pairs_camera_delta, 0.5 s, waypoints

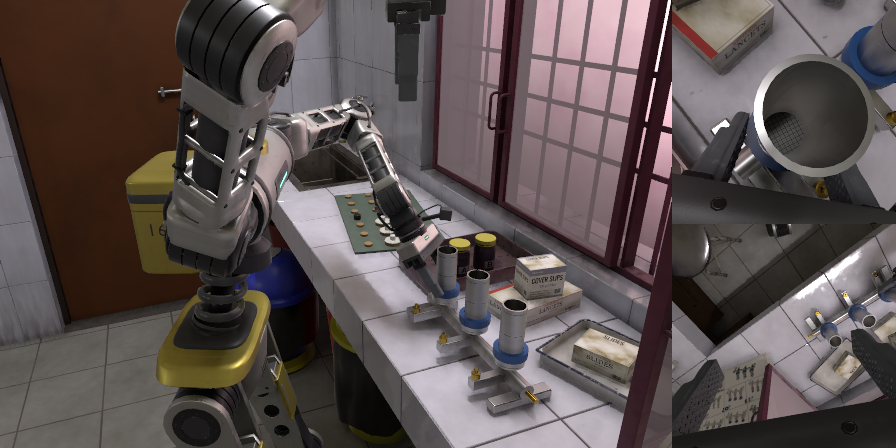R 86 -176 675, 4 92 40, 6 -40 91, 110. L 229 128 1163, 52 86 5, -52 36 -78, 59. Base. Camera 1506, -4 -92 -40

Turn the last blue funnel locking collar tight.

R: position x=+0 y=+0 z=+0 | L: position x=-1 y=+1 z=-2 rotation rx=-0.8 ry=-21.6 rz=-9.0 grip=+15 | base forward=+0 left=+0 turn_left=+0.0
